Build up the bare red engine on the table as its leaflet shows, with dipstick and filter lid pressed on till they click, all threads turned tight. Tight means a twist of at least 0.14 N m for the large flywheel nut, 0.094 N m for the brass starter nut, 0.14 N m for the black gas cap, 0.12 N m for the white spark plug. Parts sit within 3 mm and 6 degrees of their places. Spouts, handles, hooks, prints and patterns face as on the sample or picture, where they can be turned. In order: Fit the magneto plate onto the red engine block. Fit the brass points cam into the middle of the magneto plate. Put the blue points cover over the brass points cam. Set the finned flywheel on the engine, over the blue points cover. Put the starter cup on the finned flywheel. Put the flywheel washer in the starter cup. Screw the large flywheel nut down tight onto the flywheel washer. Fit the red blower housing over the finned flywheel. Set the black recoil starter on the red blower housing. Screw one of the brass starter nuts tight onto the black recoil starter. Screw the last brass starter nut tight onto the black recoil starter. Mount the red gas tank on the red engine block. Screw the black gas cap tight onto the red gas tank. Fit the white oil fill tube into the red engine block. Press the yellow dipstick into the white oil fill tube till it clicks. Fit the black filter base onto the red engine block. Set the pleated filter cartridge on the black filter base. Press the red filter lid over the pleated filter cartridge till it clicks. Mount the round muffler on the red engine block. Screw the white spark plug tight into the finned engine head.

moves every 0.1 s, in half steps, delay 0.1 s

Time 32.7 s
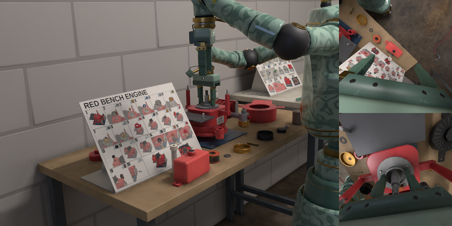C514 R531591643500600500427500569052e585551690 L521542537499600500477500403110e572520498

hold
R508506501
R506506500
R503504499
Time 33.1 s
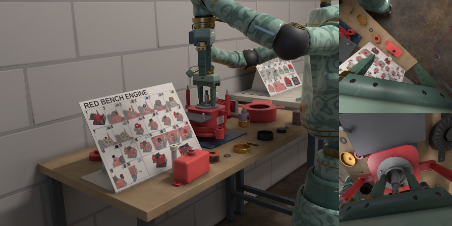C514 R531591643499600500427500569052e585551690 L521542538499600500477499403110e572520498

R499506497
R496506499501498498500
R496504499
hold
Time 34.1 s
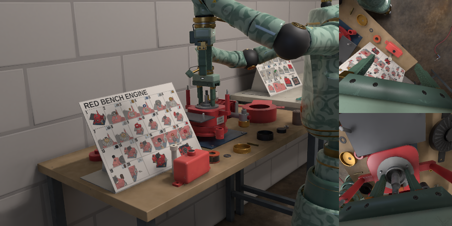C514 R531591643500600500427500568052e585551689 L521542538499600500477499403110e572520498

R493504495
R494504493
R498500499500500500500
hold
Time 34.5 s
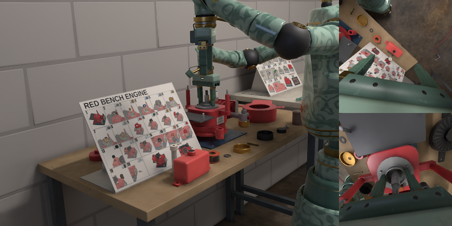C514 R531591643501600500427500568052e585551688 L522542538499600500477499403110e572520498

hold
hold
hold
R500500500500500500500
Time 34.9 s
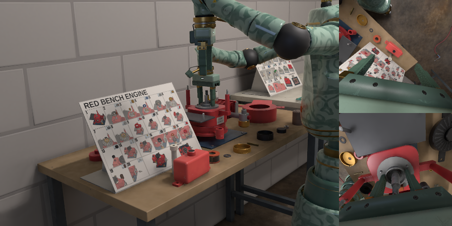C514 R531591643501600500427500568052e584551689 L521542538499600500477499403110e572520498

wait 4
R500498500
hold
hold
hold
R500500500500500500510
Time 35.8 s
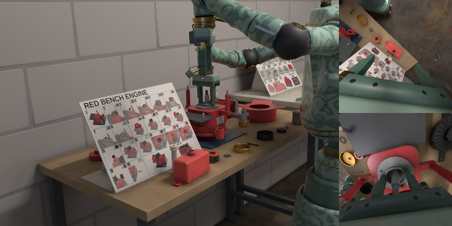C514 R531591643501600500427500568052e585551689 L521542538499600500477499403110e572520498

R500500500500500500508
hold
hold
R502490501
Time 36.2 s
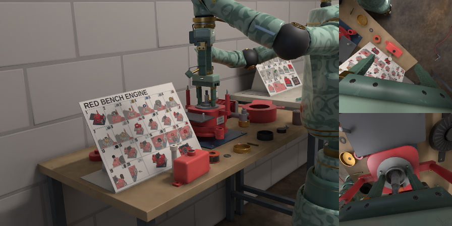C514 R530591643501600500427500568060e585551689 L521542538499600500477499403110e572520498

R500468500
R500440500
R500412500500504500500
R503400510500508500500
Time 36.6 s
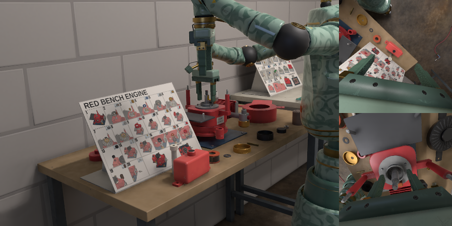C514 R530584643501600500427500568060e583546690 L521542538499600500477499403110e572520498

R511414528500516500500
R521440553500526500497
R529466581498534499500e528474581
R537484606498538499500e542490594
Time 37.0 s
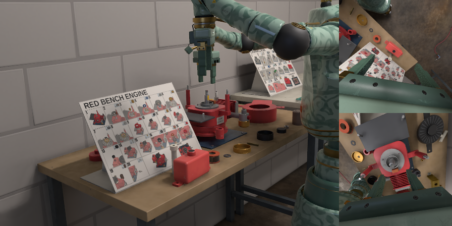C514 R533566649500600501436500577057e582532698 L521542538499600500477500403110e572520498

R541494618500540500500e556494602
R545498621500542500500e564492598
R546500622499544497500e571492590
R544500623501544498496e576494582
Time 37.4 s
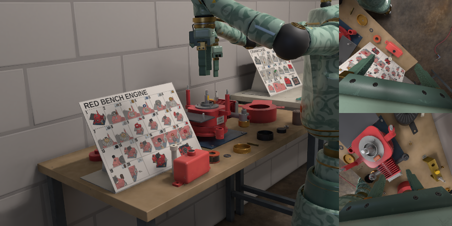C514 R541564673499600500461500592057e594530719 L521542538499600500477500403110e572520498

R544500623501542498500e579494574
R546500624500542500500e582494567
R544500623500544500500e582494556
R544500623500544500497e579494546
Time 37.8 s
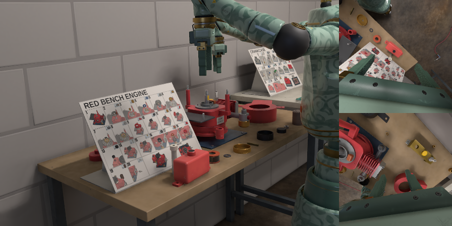C514 R550564699499600499492501600053e611529735 L521542538499600500477500403110e572520498

R545500621501542498500e575494539
R543498620503542499500e569492532
R543498620502542501500e563494526
R543498620502542501496
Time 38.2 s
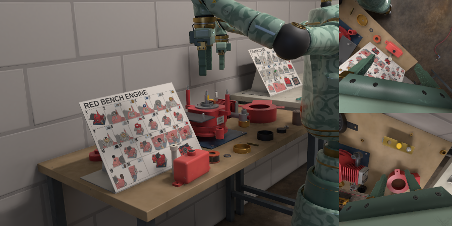C514 R560564726499600499525501597050e628527744 L521542538499600500477499403110e572520498

R544498621500542500500
R543498619500542500500
R543498620502542501500
R543498620503542499500
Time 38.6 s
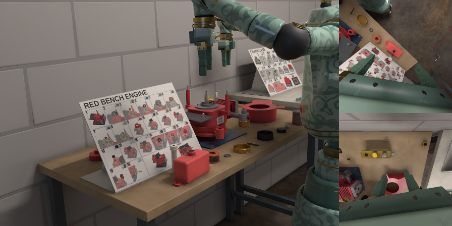C514 R569564752499600498554502584046e640526748 L521542538499600500477499403110e572520498

R543498620503542499500
R541498618502540501500
R539502608502538501500
R532512593502534501500
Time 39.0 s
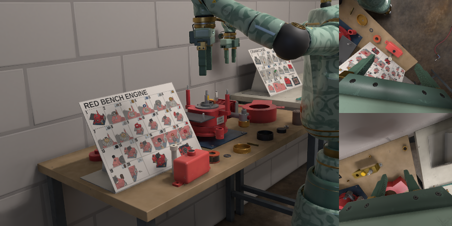C514 R578563779498600499577502563046e642525748 L521542538499600500477499403110e572520498

R521532565504530500500
R512560536504524500500
R505592515502518501500
R500614504502512501500
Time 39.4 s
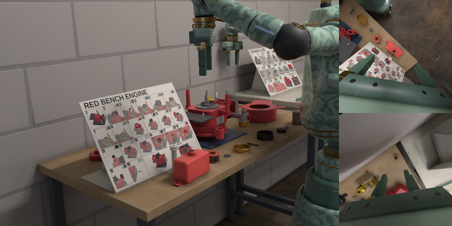C514 R583571793498600500590502544046e639527748 L521542538499600500477499403110e572520498

R498624499
R498624499
R498622499
R501610498
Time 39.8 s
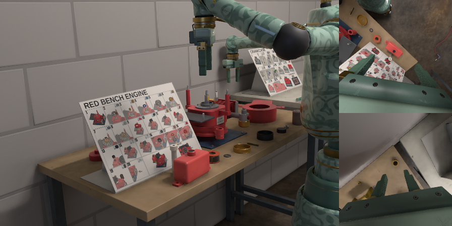C514 R583597794498600500592502539046e638536747 L521542538499600500477499403110e572520498

R501582498
R501552498
R500522500
hold
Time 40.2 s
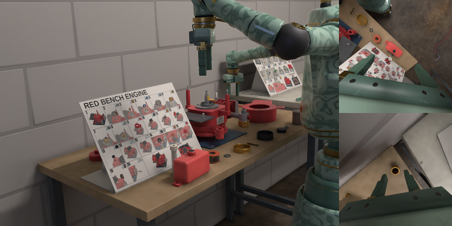C514 R583616794498600500592502539046e633544743 L521542538499600500477499403110e572520498

R498498499500500500500
hold
hold
hold
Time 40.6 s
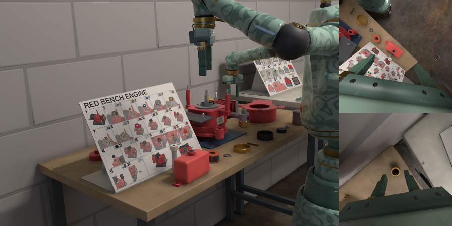C514 R583617794498600500592502539046e632544743 L521542538499600500477499403110e572520498

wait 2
R499498497
hold
R500500500
hold
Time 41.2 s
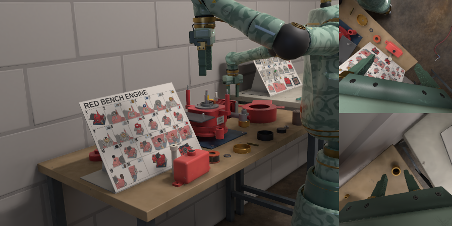C514 R582616794498600500592501539046e632544743 L521542538499600500477499403110e572520498

hold
R503512499
R503530499
R502536501
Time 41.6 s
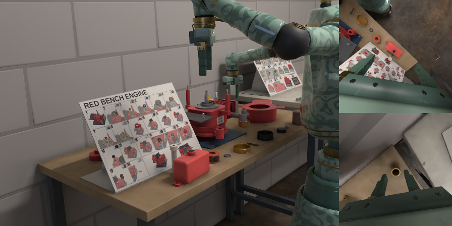C514 R583619794498600500592502539046e632545743 L521542538499600500477499403110e572520498

R502528501
R502516501500500500500
R502506501500500500460
R500500500500500500460
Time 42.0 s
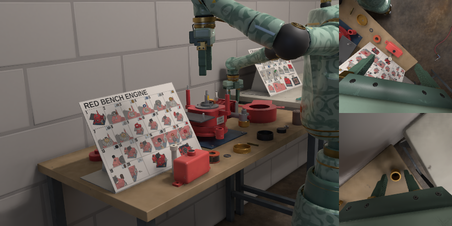C514 R583624794498600500592502539043e627548740 L521542538499600500477499403110e572520498

R500498500500500500490
R500498500500500500490
R500498500500500500490
R501488498
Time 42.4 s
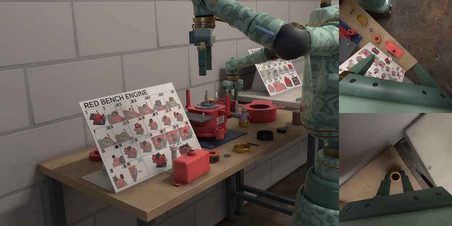C514 R583624794498600500592502539028e626548740 L521542538499600500477499403110e572520498

R501472498500498500500
R502444501500488500500
R502414501500480500500
R502390501500474500500e540448525
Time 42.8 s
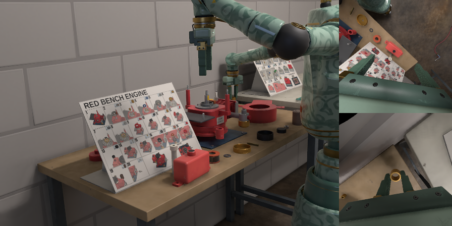C514 R583615794498600500590501544028e631545742 L521542538499600500477499403110e572520498

R501378498498470499500
R501374498498466499500
R501374498498466499500
R498390493500472500500
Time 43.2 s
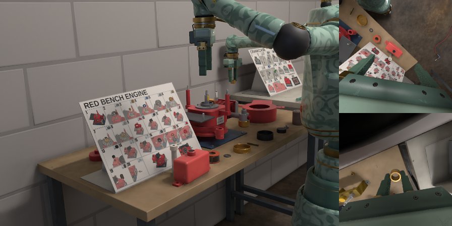C514 R583589794498600500577501564028e639535747 L521542538499600500477499403110e572520498

R494412483500476500500
R484440458498476499500
R475466429498476499500
R469484405500474500500
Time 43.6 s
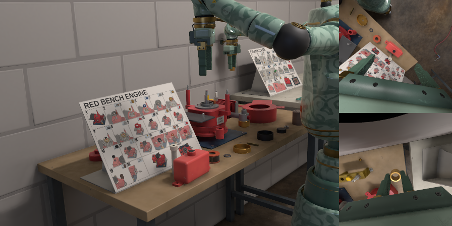C514 R581573787498600500564501577028e641529748 L521542538499600500477499403110e572520498

R463492388498470499500
R459496380498468499500
R458496378497466501500
R458496378496466500500
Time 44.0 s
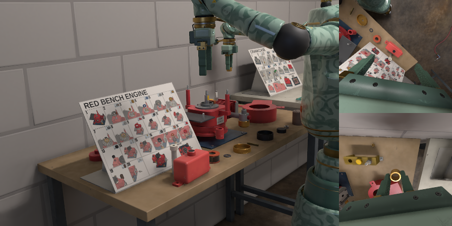C514 R573571764499600501545500590028e644529748 L521542538499600500477499403110e572520498

R458496378496468499500
R457496380498468499500
R457494380500468500500
R458494378500466500500
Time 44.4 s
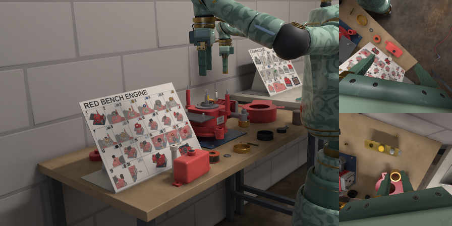C514 R564570738499600500521500598028e636530747 L521542538499600499477499403110e572520498

R457494380497468501500
R459494380497468501500
R459494380498466499500
R459494380500466500500
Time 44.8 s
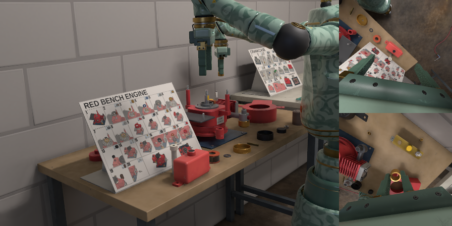C514 R555569712499600500496500600028e622531742 L521542538499600499477499403110e572520498

R459494380500468500500
R459494382497468501500
R460494383497468501500
R461494381499468502500
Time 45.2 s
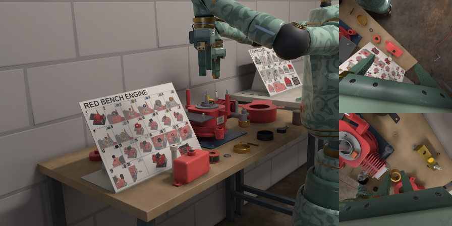C514 R546568686499600499472500596028e604530730 L521542538499600499477499403110e572520498

R459494382499468502500e430504414
R459492382499468502500e434506407
R460494383500468500500e443504402
R464498395499472502500e454504406
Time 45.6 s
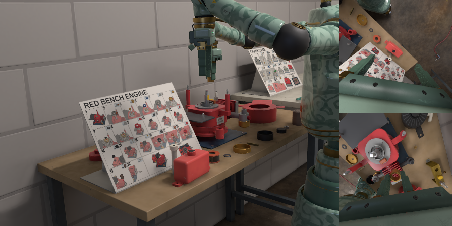C514 R537566660500600500450500586028e589530712 L521542538499600499477499403110e572520498

R470504414499476502500e468508420
R482514446497482501500
R490522475497488501500
R496518494
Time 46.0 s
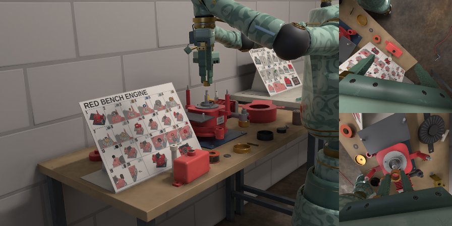C514 R531568644500600499436500577028e581531694 L521542537499600500477499403110e572520498

R500508500500498500500
hold
hold
hold
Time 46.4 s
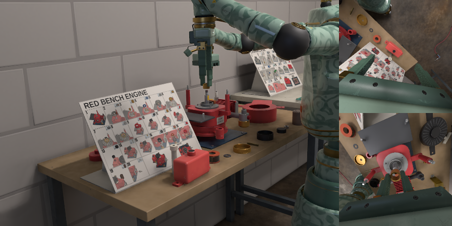C514 R531570643500600499435501576028e581533693 L521542538499600500477499403110e572520498

hold
hold
R504500501
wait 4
R502500501501500498500
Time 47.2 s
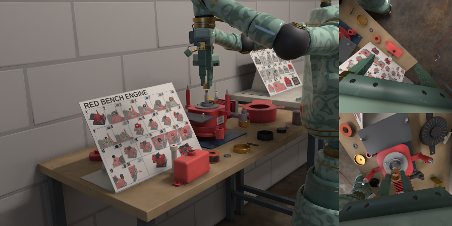C514 R531570643500600499435501576028e581533694 L521542538499600500477499403110e572520498

R502502501
R500506500
R500510500
R503510499
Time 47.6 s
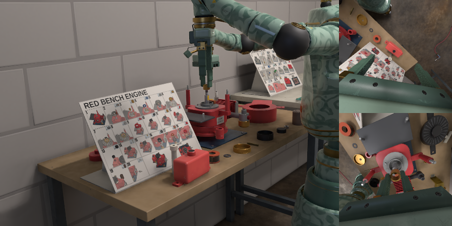C514 R531572643501600499435501576028e581534693 L521542538499600500477499403110e572520498

R503510499
R502510501
R500510500
R500510500
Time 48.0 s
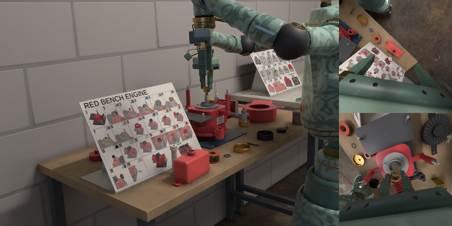C514 R531574643501600499435501576028e581535693 L521542538499600500477499403110e572520498

R502510501
R502510501
R502510501
R502510501
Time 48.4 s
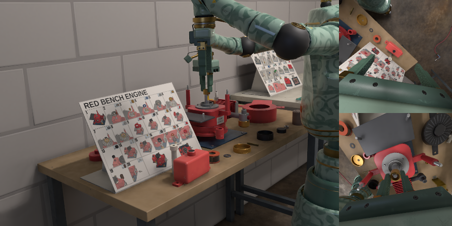C514 R531577643501600499435501576028e582537693 L521542538499600500477499403110e572520498

R500510500
R501510498
R502512501
R502510501
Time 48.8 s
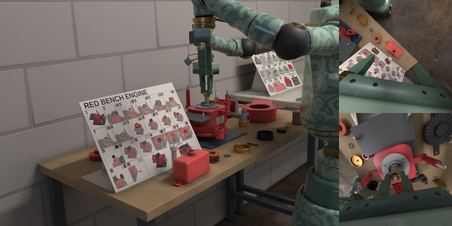C514 R531579643501600499435501576028e582539693 L521542538499600500477499403110e572520498

R502510501
R502510501
R502510501
R502510501
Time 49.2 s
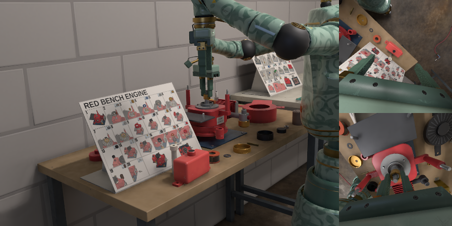C514 R531582643500600499435501576028e582541693 L521542538499600500477499403110e572520498

R502510501
R500510500
R500510500
R502510501
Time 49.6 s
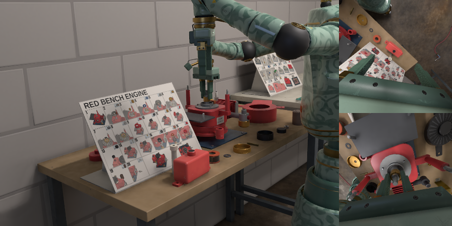C514 R531584643501600499435501576028e583542693 L521542538499600500477499403110e572520498

R502510501e502514494
R502510501
R502510501
R502510501
